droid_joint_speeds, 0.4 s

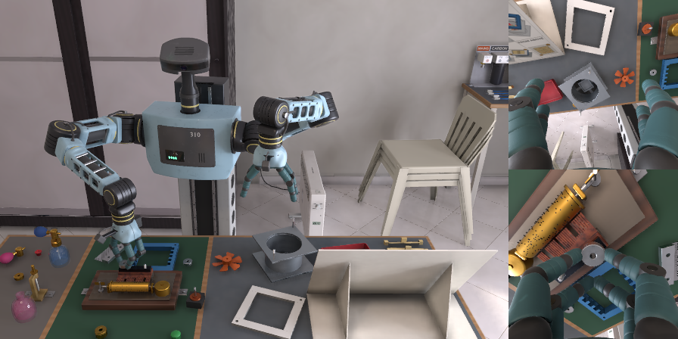R joints 106 23 -111 89 -75 75 3, 495 -67 881, 0 0 -100, -52 -86 -1, 21, tips 19 -19 130, 19 19 131, -19 6 127, -19 -5 127. L joints 150 53 -130 88 122 -103 117, 452 332 1122, 0 0 -100, 0 -100 0, 112, tips 19 66 131, 19 -66 131, -19 -66 131, -19 66 131. Torso joints 624. Base. Camera 1536 478 1733, -88 -15 -45, -17 99 0

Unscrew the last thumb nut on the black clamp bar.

[-0.05, 0.13, 0.07, 0.05, -0.07, 0.07, -2.12, 0.94, -0.001, -0.002, 0.002, 0.000, 0.006, 0.004, 0.000, 0.005, 0.003, 0.000, -0.005, 0.003, 0.00, 0.00, 0.00, 0.00, 0.00, 0.00, 0.00, 0.00, 0.000, 0.000, 0.000, 0.000, 0.000, 0.000, 0.000, 0.000, 0.000, 0.000, 0.000, 0.000, 0.000, 0.000, 0.000, 0.000]
